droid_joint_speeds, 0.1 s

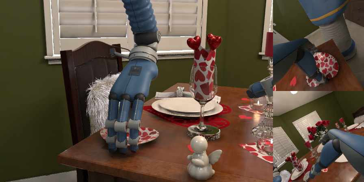R joints 108 43 26 98 95 -48 -110, 750 -175 255, 14 94 -30, 96 -6 28, 154, tips 26 -17 196, 37 167 199, 7 168 200, -22 168 194. L joints 112 -11 -15 91 -125 65 10, 540 213 27, -1 -1 -100, 60 80 -1, 136, tips 27 6 198, 37 -156 200, 7 -156 200, -22 -152 194. Torso joints 288. Camera 276 -578 343, 34 91 -22, 94 -35 0

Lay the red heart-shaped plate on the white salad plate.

[0.00, 0.00, 0.00, 0.00, 0.00, 0.00, 0.00, 0.00, 0.000, 0.000, 0.000, 0.000, 0.000, 0.000, 0.000, 0.000, 0.000, 0.000, 0.000, 0.000, 0.05, -0.01, -0.01, 0.02, -0.01, 0.03, 0.01, 0.21, 0.000, 0.000, 0.000, 0.000, 0.000, 0.000, 0.000, 0.000, 0.000, 0.000, 0.000, 0.000, 0.000]
